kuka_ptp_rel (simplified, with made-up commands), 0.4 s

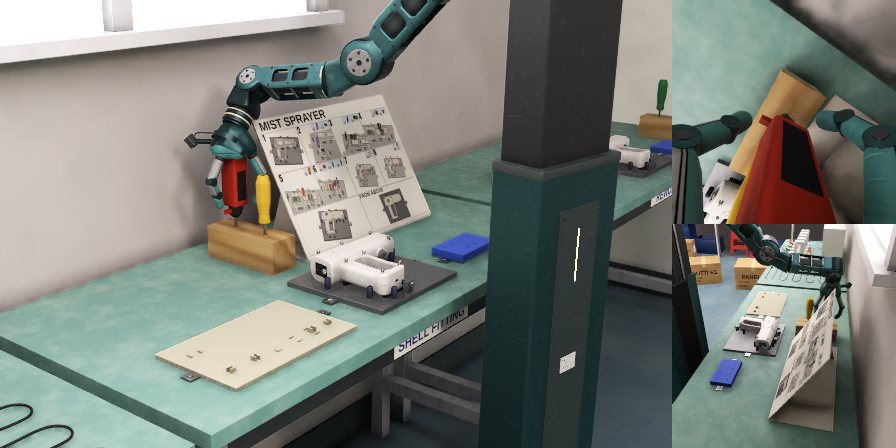R joints -25 34 49 40 -76 97, 496 273 135, 0 0 -100, 19 -98 0, 74, tips 0 -45 152, 39 23 152, -39 23 152. Torso joints 820. Base. Camera -1069 1339 674, 72 -62 -30, -65 -76 0

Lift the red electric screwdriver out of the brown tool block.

PTP_REL {A1 0.02, A2 -0.05, A3 0.11, A4 0.00, A5 -0.05, A6 0.02}
GRIP(62.2)
SET_thumb({thumb_x 0.0, thumb_y 6.4, thumb_z 0.1})
SET_index({index_x -6.0, index_y -2.5, index_z 0.0})
SET_middle({middle_x 6.0, middle_y -2.5, middle_z 0.0})
